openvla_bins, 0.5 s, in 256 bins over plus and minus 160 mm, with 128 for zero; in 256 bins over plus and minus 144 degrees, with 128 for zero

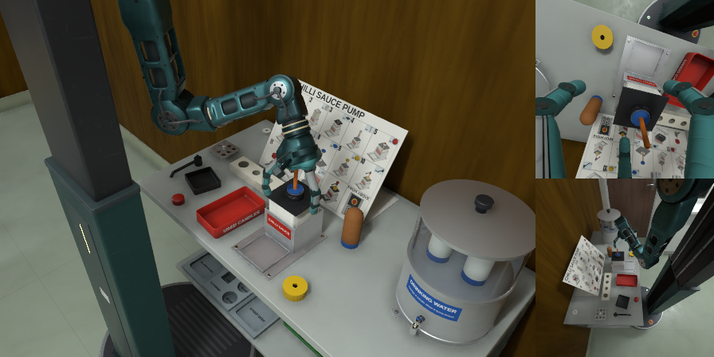R 69 29 1069, 0 76 65, -48 -57 67, 120, tips 0 -69 153, 59 34 153, -59 34 153. Base. Camera 907, 1 -78 -62

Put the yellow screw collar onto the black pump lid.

127 214 120 127 133 132 144 128 137 128 116 121 128 140 121 128 128 128 128
